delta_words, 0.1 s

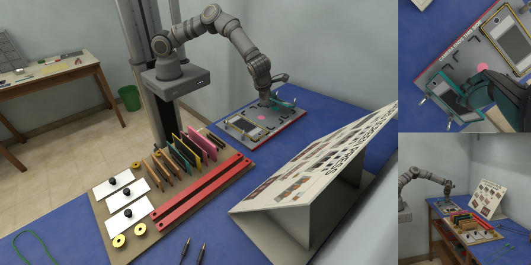R 285 442 702, 71 47 53, -37 88 -28, 2, tips 13 31 104, 20 46 105, 6 46 105. Base. Camera 1288, -6 64 76, 100 9 0

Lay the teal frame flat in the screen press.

R right 1 down 8 near 1 close 2t501513495i499494498m499493497 B500500500
